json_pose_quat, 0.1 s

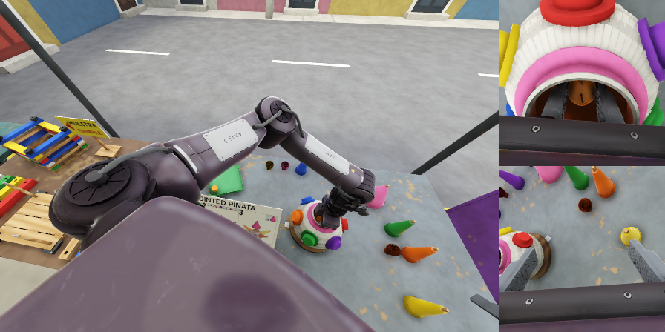R 398 -401 1089, 54 26 -80, -10 -92 -37, 110. L 460 -35 900, 0 0 -100, -92 -39 0, 31. Base. Head 40 54. Camera 111 43 1565, 45 38 -81, 64 -77 0
{"right": {"position": [0.398, -0.401, 1.089], "rotation": [0.168, -0.943, 0.102, -0.269], "gripper": 0.110}, "left": {"position": [0.460, -0.035, 0.900], "rotation": [0.002, -0.834, 0.551, 0.001], "gripper": 0.031}, "base": [0.000, 0.000, 0.000], "head": [0.694, 0.936]}

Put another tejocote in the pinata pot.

{"right": {"rotation": [0.167, -0.943, 0.102, -0.269]}, "left": {"position": [0.460, -0.034, 0.900], "gripper": 0.046}}
